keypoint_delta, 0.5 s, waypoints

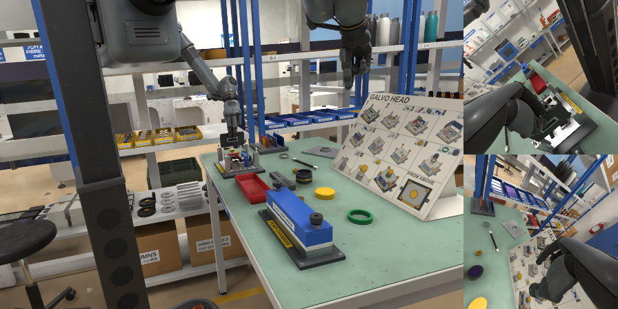R 321 57 808, -1 100 -1, 59 1 81, 23, tips 17 19 124, 26 73 125, 6 44 75, -13 40 67. L -21 242 1175, 1 100 -6, -15 6 99, 0, tips 16 -40 123, 24 -55 124, 6 -54 124, -14 -43 57. Base. Camera 377, -2 28 96, 100 8 0

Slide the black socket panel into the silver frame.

R499500500503499504498499497t500500500i500500500m500500499r500500500 L498505501500501500500501500t505473487i499518492m500513493r500500500 B500500500
